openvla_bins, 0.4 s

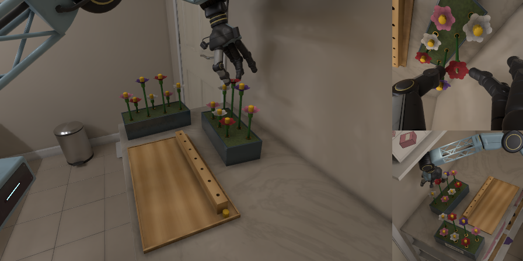R 134 -198 765, 30 91 28, 68 -41 61, 45, tips 0 -36 176, 30 101 173, 0 33 179, -30 100 174. Camera 479, -5 -86 -51

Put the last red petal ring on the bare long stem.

129 129 128 128 128 128 78 128 127 128 128 128 128 128 129 128 128 128 128
